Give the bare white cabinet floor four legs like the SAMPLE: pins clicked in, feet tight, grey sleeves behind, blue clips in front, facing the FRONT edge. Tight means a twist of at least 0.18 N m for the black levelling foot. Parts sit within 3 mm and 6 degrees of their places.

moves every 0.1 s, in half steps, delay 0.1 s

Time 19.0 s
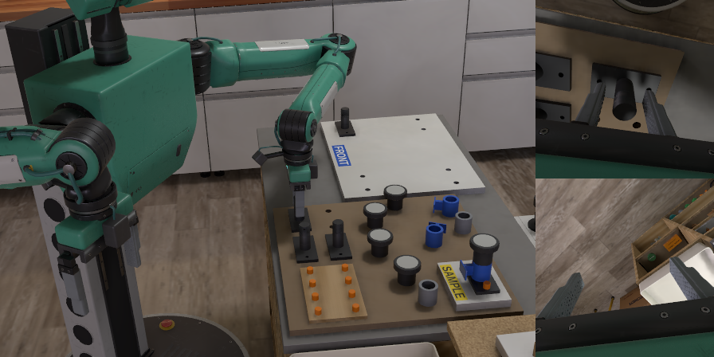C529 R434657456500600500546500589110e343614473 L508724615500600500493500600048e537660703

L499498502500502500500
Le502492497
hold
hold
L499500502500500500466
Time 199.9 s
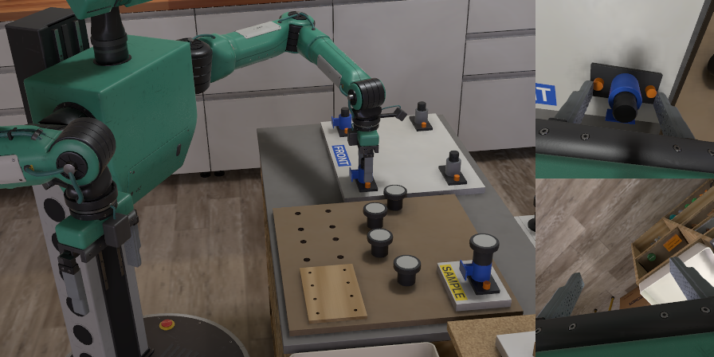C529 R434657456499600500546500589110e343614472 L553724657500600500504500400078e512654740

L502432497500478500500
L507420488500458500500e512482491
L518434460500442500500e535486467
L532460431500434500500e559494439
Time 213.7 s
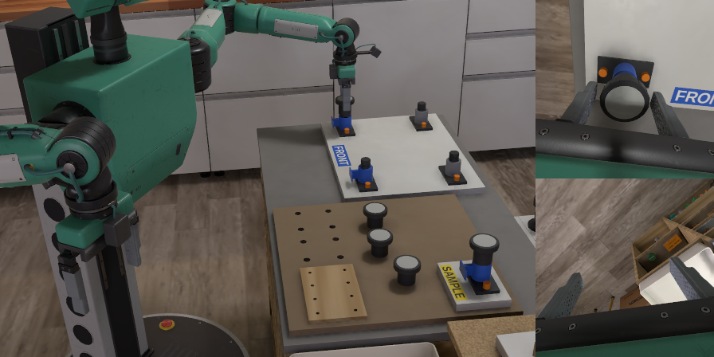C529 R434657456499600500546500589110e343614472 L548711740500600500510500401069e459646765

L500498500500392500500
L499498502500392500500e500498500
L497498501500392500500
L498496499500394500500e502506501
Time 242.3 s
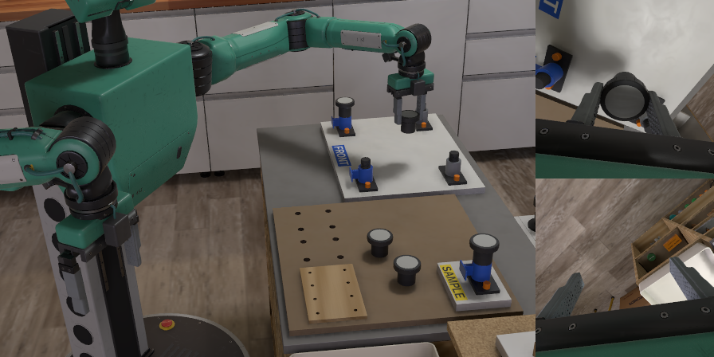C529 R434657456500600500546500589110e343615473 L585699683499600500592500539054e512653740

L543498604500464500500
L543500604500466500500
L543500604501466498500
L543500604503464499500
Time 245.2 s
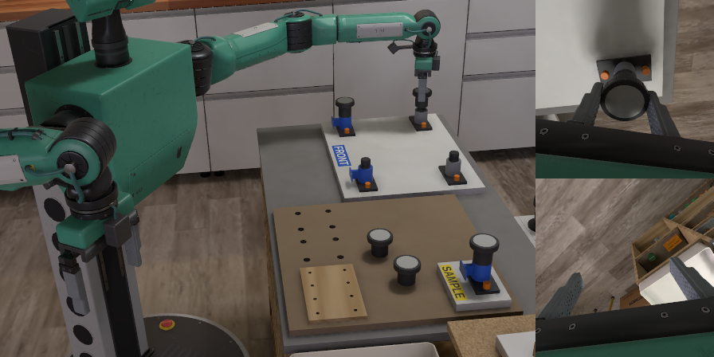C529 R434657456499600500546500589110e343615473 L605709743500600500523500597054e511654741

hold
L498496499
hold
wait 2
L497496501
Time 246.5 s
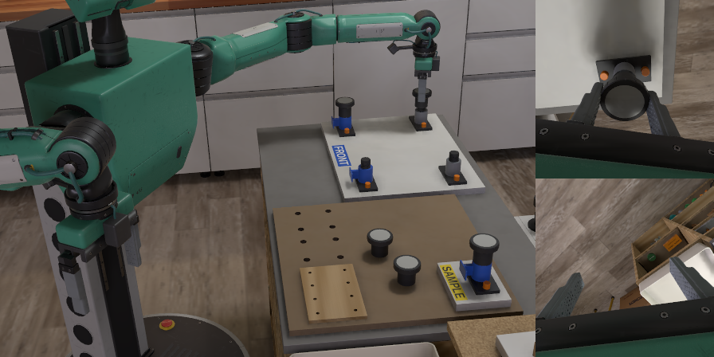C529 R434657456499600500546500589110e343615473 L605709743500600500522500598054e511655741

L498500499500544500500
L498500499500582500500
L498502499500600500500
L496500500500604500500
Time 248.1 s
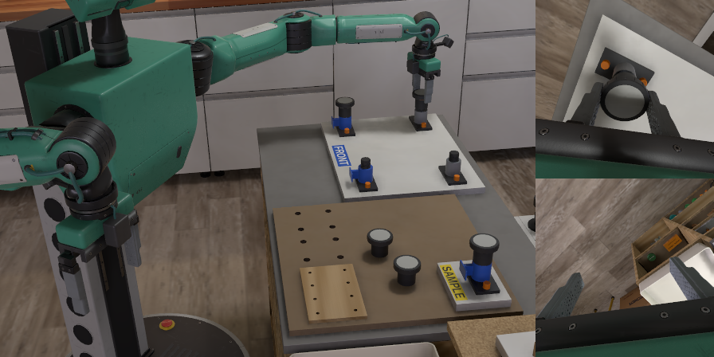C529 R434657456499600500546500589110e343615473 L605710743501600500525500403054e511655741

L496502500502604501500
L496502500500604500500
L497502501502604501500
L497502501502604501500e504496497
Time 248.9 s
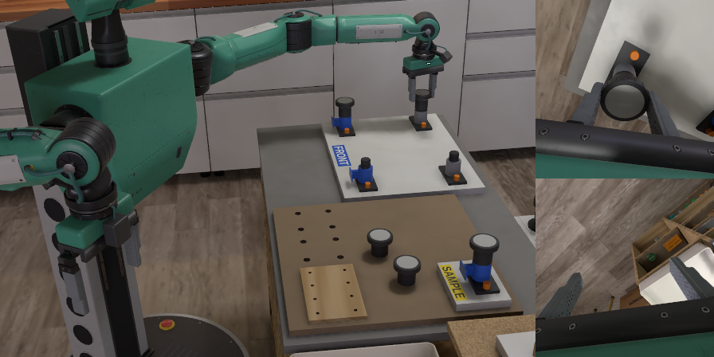C529 R434657456499600500546500589110e343615473 L605710743500600500403500475054e511655741

L497502501502604501500
L497502501502604501500
L497502501502604501500
L497502501502604501500
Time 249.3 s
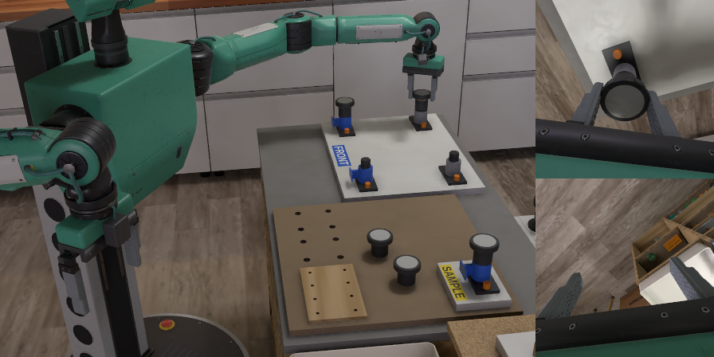C529 R434657456499600500546500589110e343615473 L605710743500600500414500551054e511655741

L497502501500604500500
L497502501500598500500
L497502501502562501500
hold
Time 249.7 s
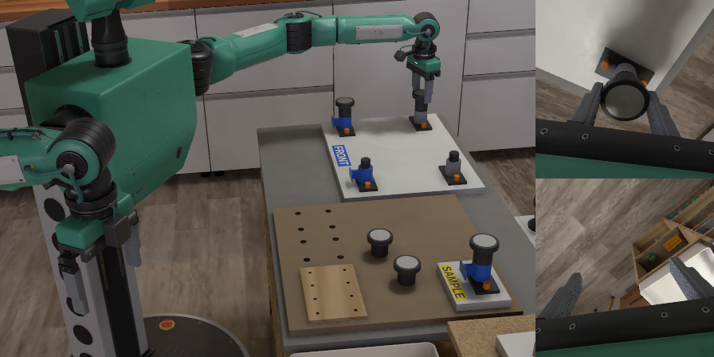C529 R434657456499600500546500589110e343615473 L604711743500600500473500596054e511655741

hold
hold
L497498501500500500500
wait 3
L497500501500492500514
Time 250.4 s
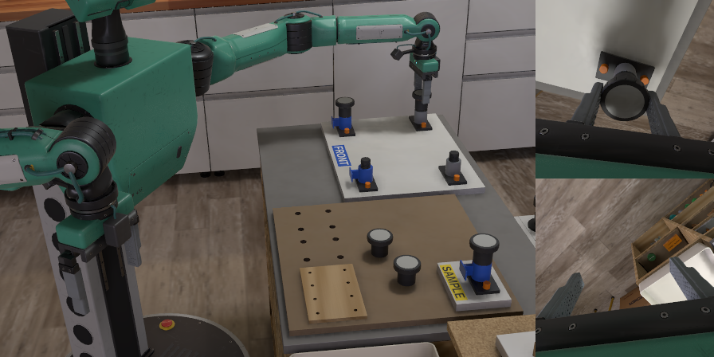C529 R434657456499600500546500589110e343615473 L605711743500600500482500598054e511655741

L497500501500482500500
L498500499500472500500
L498498499500460500500
L498498499500432500500
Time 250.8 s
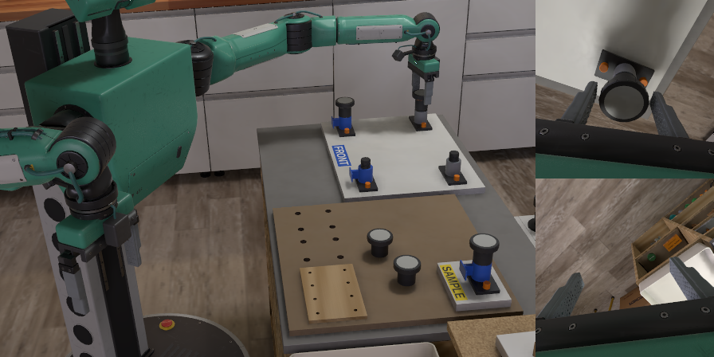C529 R434657456499600500546500589110e343615473 L604711743500600500471500596068e511655741

L498498499501406498500
L498498499501396498500
L497496501500394500500
L497496501500394500500
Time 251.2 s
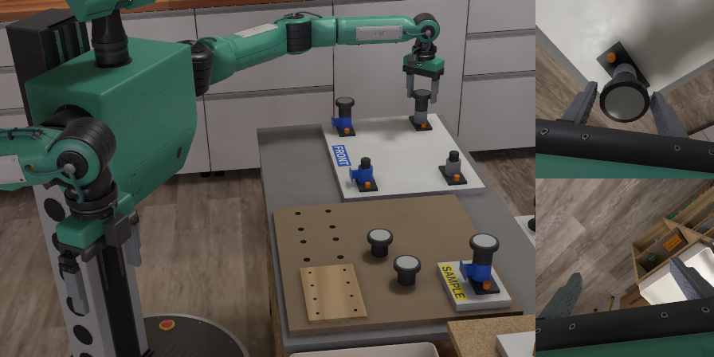C529 R434657456499600500546500589110e343615473 L605711743500600500420500560068e511656741

L498496499500394500500
L498498499500392500500
L497498501501392498500
L497498501501394498500
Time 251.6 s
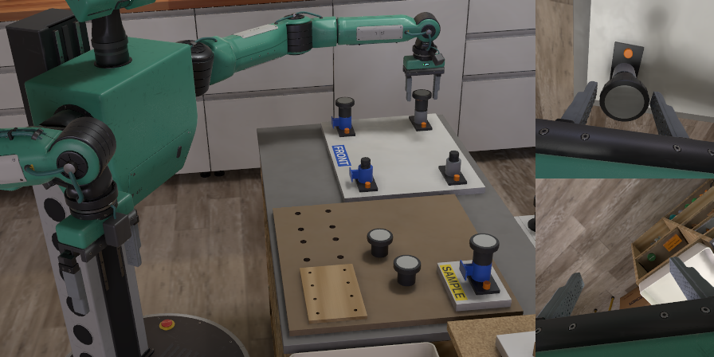C529 R434657456499600500546500589110e343615473 L605711743499600500401499484068e512656740

L498496499498394499500
L498496499498392499500
L498498499500392500500e501494498
L497498501500394500500
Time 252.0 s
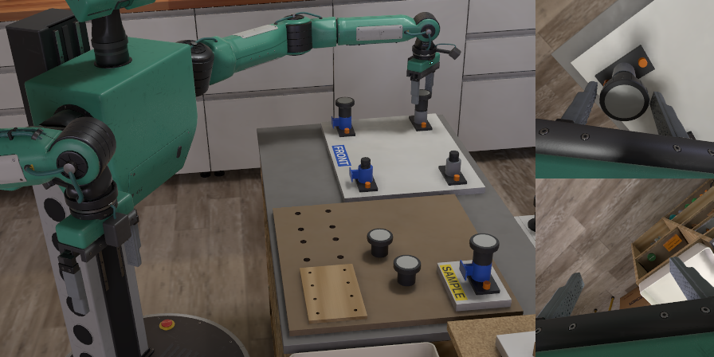C529 R434657456499600500546500589110e343615473 L605711743500600500444500417068e511656741

L497496501501392498500
L497496501501392498500
L498496499500394500500
L498498499500394500500
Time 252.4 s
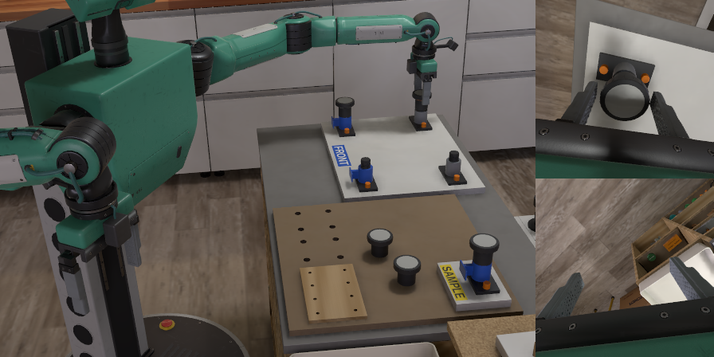C529 R434657456499600500546500589110e343615473 L604711743500600500521500402068e511656741

L498498499500392500500
L497498501500394500500
L497498501500394500500
L498496499500394500500
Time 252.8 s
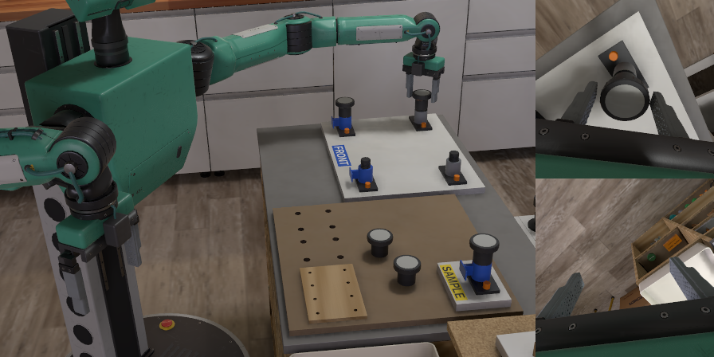C529 R434657456499600500546500589110e343615473 L604711743500600500585500447068e511656741

L498496499500392500500
L498498499500392500500
L500498500501394498500
L500498500501394498500e503492499
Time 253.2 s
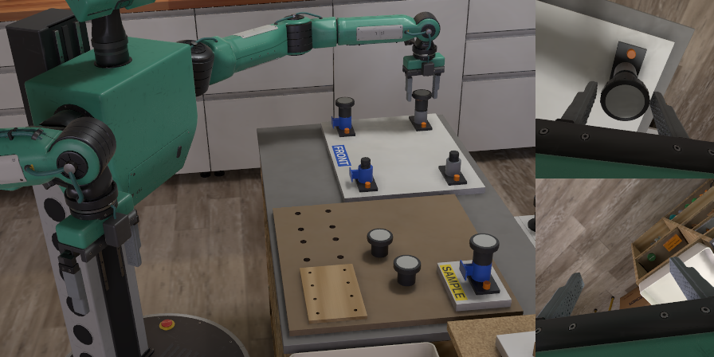C529 R434657456499600500546500589110e343615473 L605711743499600500597501525068e511656740

L497496501500392500500
L497494501498392499500
L497498501500400500500
L497498501500438500500
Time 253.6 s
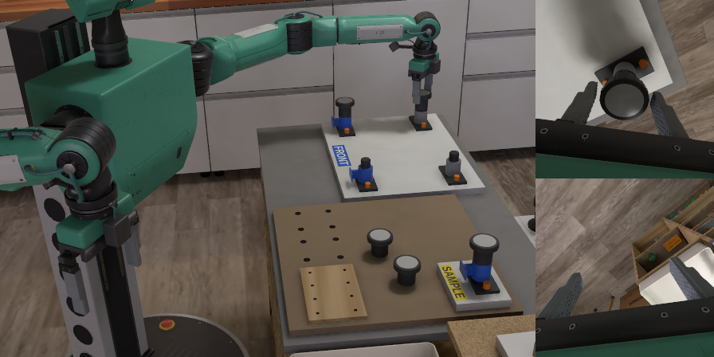C529 R434657456499600500546500589110e343615473 L605710743500600500549500587068e511655741

L498498499500478500500
hold
hold
L498498499500500500476
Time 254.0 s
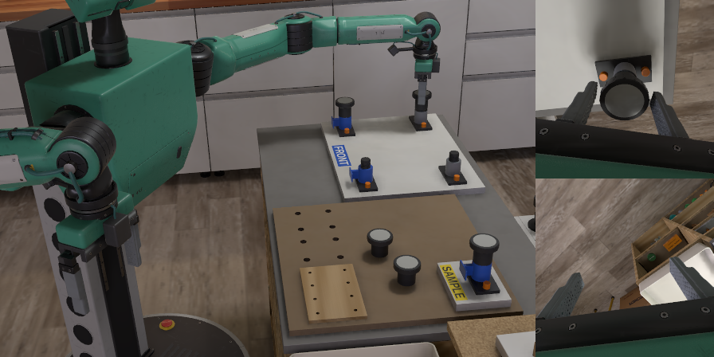C529 R434657456499600500546500589110e343615473 L605711743500600500523500597068e512656740

hold
hold
L497496501
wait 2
L498498499500508500500
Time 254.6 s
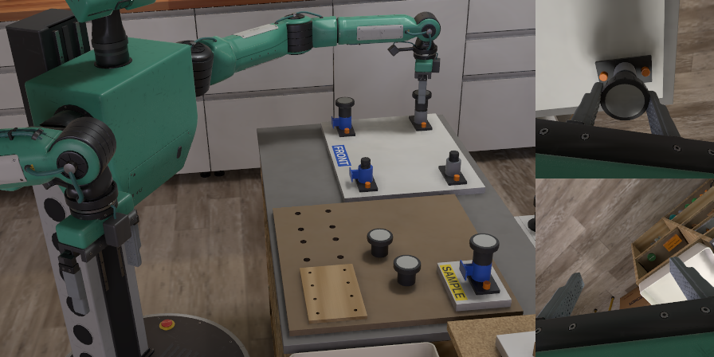C529 R434657456499600500546500589110e343615473 L605710743499600500523500597054e512656740

L498498499500544500500
L498498499500582500500
L496498500500600500500
L496498500500604500500
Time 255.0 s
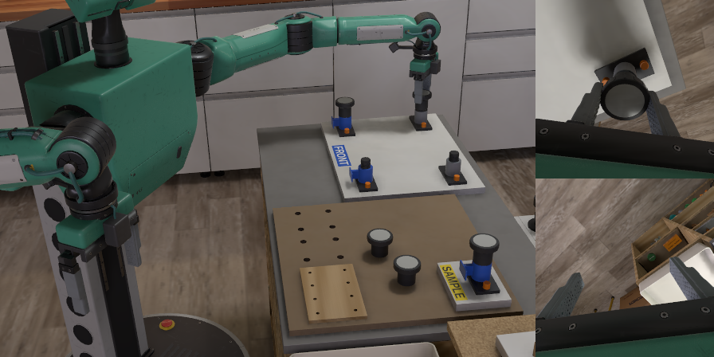C529 R434657456499600500546500589110e343615473 L605711743500600500560500580054e512656740

L497498501500604500500
L497498501500604500500
L497498501500604500500
L497498501500604500500
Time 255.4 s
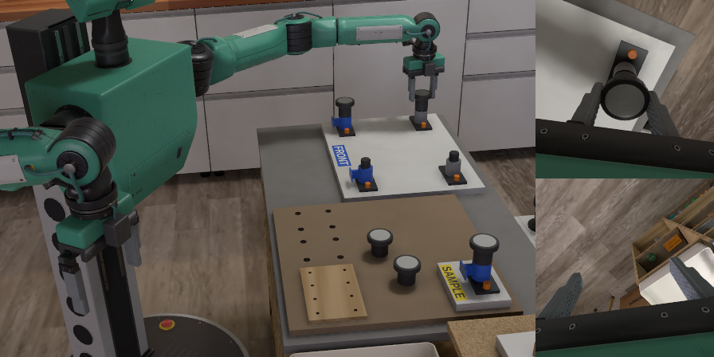C529 R434657456499600500546500589110e343615473 L605711743500600500599500514054e511656741

L497498501500604500500
L498498499500604500500
L498498499502604501500
L498498499502604501500
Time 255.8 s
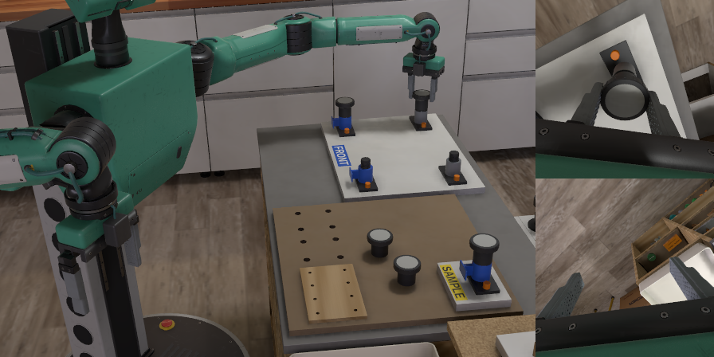C529 R434657456499600500546500589110e343615473 L605711743500600500580500440054e511656741

L497498501500604500500
L497498501502604501500
L498498499502604501500e502496497
L498498499502602501500
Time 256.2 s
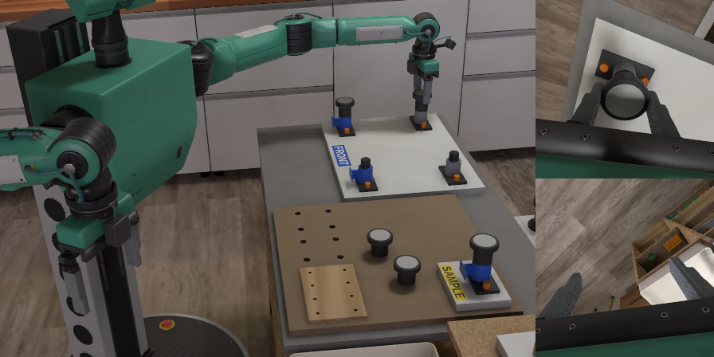C529 R434657456499600500546500589110e343615473 L605711743500600500514500401054e511656741

L498498499502604501500
L498498499502604501500
L498498499502604501500
L498498499503604499500
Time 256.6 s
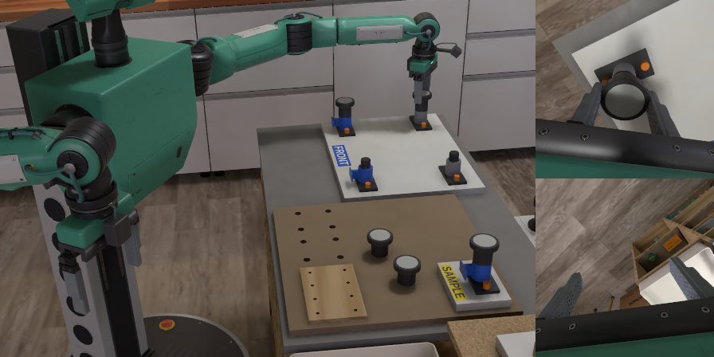C529 R434657456499600500546500589110e343615473 L605711743500600499441499419054e511656740

L498498499501604498500
L498498499502604501500
L498498499502604501500
L498498499501604498500
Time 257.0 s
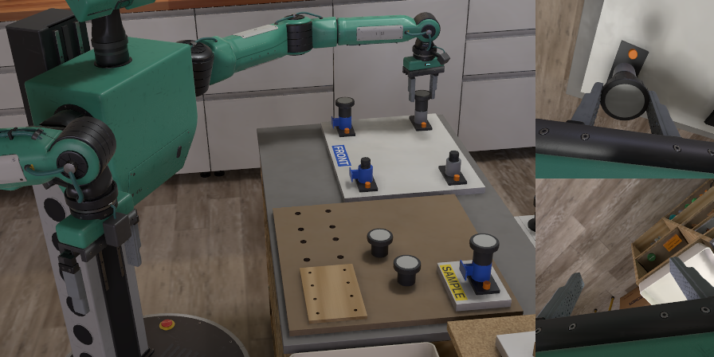C529 R434657456499600500546500589110e343615473 L605711743499600500401499485054e512656740

L497498498501604498500
L499498497500604500500e504492497
L499498497500604500500
L497498498500604500500
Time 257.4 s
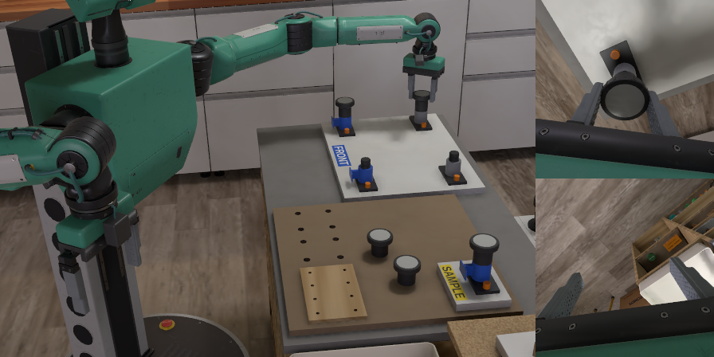C529 R434657456499600500546500589110e343615473 L605711743499600500419500559054e512656740

L498498499500604500500
L498498499500596500500
L497498501500560500500
L496498500500522500500
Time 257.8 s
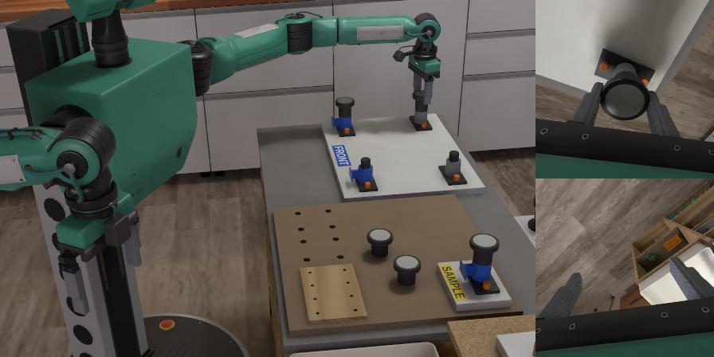C529 R434657456499600500546500589110e343615473 L605711743500600500478500598054e512655740

hold
hold
L497498501500492500514
L498498499500482500500
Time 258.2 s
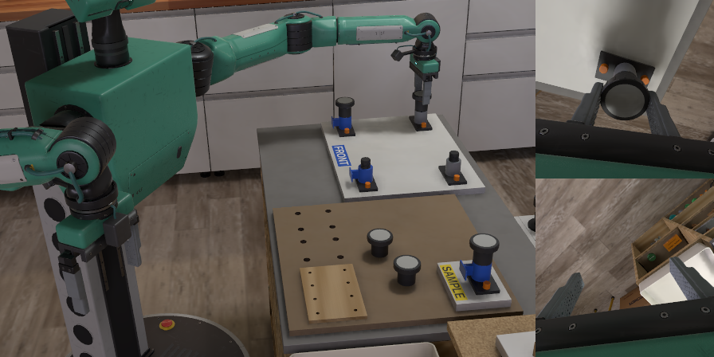C529 R434657456499600500546500589110e343615473 L605711743500600500482500598056e511655741

L498498499500472500500
L498498499500460500500
L497496501500432500500
L497496501500408500500
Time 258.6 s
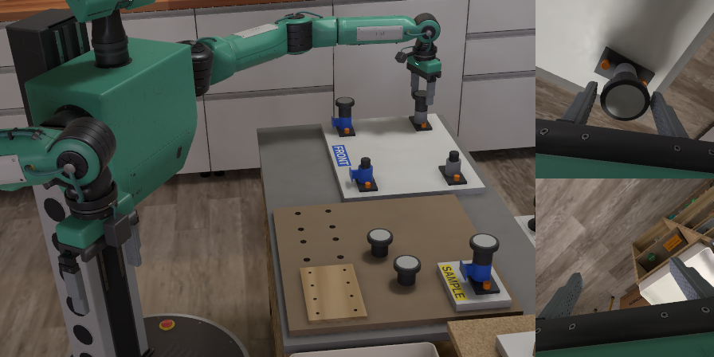C529 R434657456499600500546500589110e343615473 L605711743500600500456500590068e511656740

L497498501500396500500
L498498499501392498500
L498498499501394498500
L497496501498394499500
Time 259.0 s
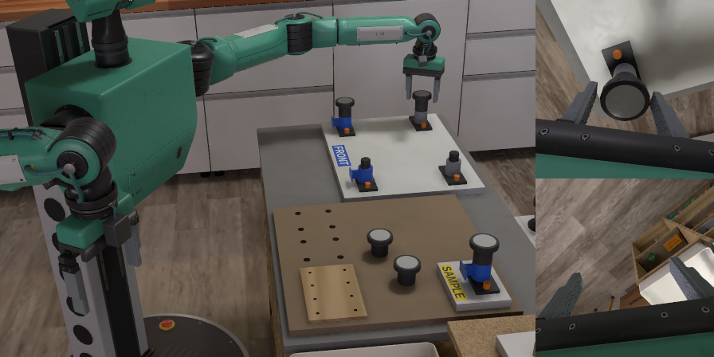C529 R434657456499600500546500589110e343615473 L605711743500600501406500533068e512656740

L497496501498392499500
L497498501500392500500
L498498499500394500500
L498498499501394498500e500496500
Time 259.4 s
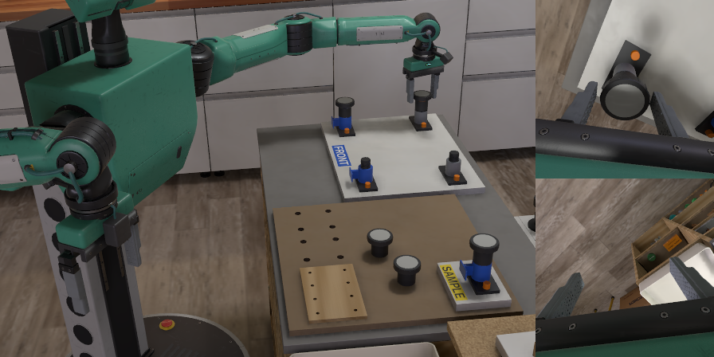C529 R434657456499600500546500589110e343615473 L605711743499600500411499455068e512656740

L498498499501392498500
L497496501500392500500
L497498501500394500500
L498498499500394500500
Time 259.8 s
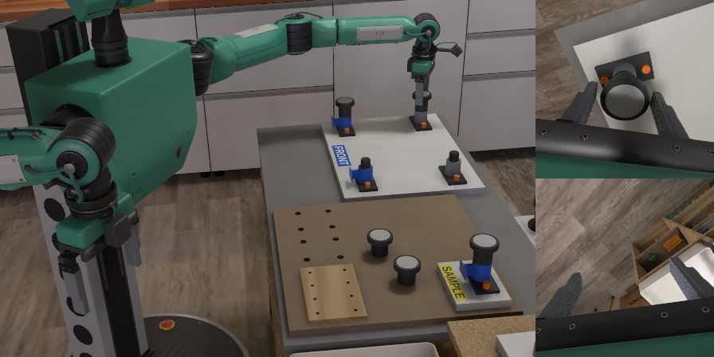C529 R434657456499600500546500589110e343615473 L605711743500600500471500404068e511656740

L498496499500394500500
L498496499501392498500
L497498501501392498500
L497498501500394500500
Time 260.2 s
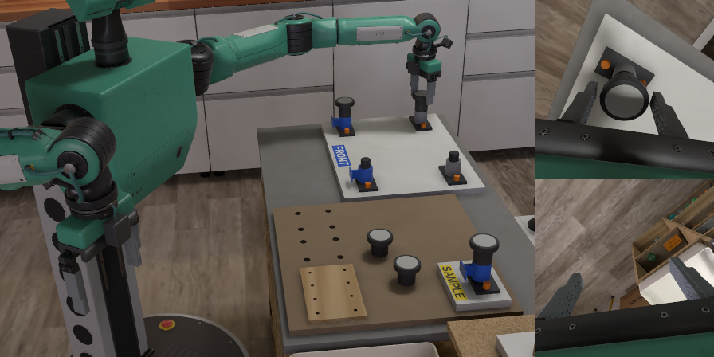C529 R434657456499600500546500589110e343615473 L605711743500600500549500413068e511656740

L498498499500394500500
L498498499500394500500e504494497
L498498499500392500500
L497496501501392498500
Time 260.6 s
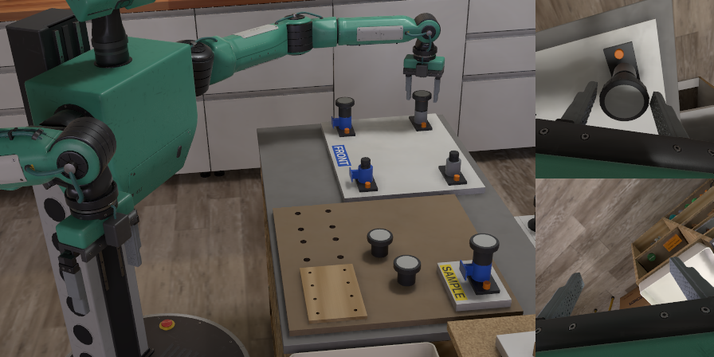C529 R434657456499600500546500589110e343615473 L605711743499600500597501474068e512656740

L497498501501394498500
L497498501498394499500
L498498499498392499500
L498496499500392500500
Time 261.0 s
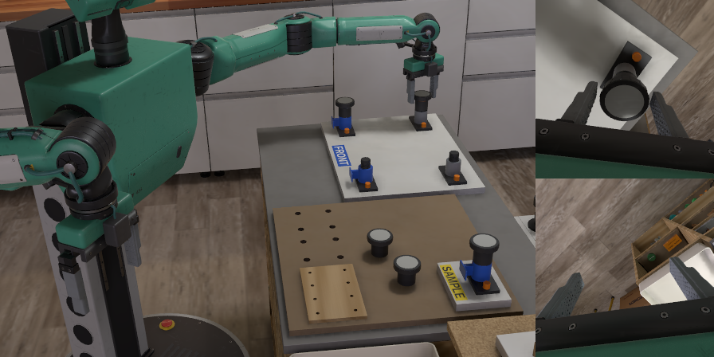C529 R434657456499600500546500589110e343615473 L605711743500600500585500552068e511656741

L498496499500392500500
L497498501500400500500
L497498501500438500500
hold
